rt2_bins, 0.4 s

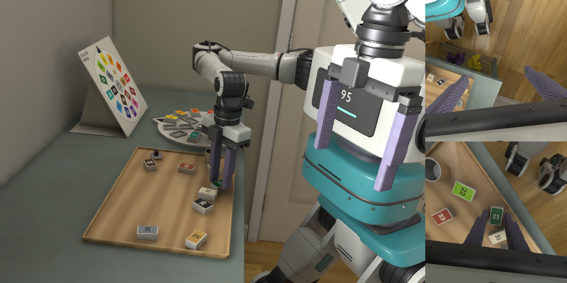R 337 -166 31, 0 0 -100, -29 96 0, 37. L 319 222 285, 0 0 -100, 0 100 0, 128. Base. Camera 760 633 551, -40 -82 -41, -91 40 8

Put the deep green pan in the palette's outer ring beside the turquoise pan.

0 128 128 125 128 128 128 211 128 128 128 128 128 128 0 128 128 128
